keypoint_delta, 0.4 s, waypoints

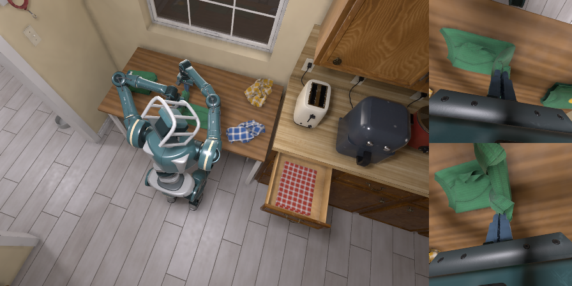R -164 1289 1004, -3 100 -8, -94 0 33, 2. L -212 1290 866, 7 98 19, -95 0 32, 4. Base. Camera 2278, 2 91 42, 100 -2 0

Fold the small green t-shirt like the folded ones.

R509505497491501503499500500 L509505497491500503500501500 B500500500
